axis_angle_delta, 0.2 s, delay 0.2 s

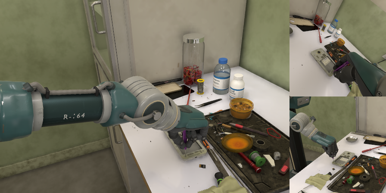R 612 -347 57, 11 9 -99, 94 32 13, 0, tips 15 40 124, 25 56 126, 6 50 124, -10 41 61, -21 40 55. Camera 398 -757 447, 26 83 -49, 94 -33 -8

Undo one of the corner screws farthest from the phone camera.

position: 0.0 -0.2 -0.4; rotation: -0.01 0.01 1.00 29.0; thumb: 0.0 0.3 -0.1; index: -0.1 -0.3 -0.1; middle: 0.0 0.0 0.0; ring: 0.0 0.0 0.0; little: 0.1 0.0 0.0
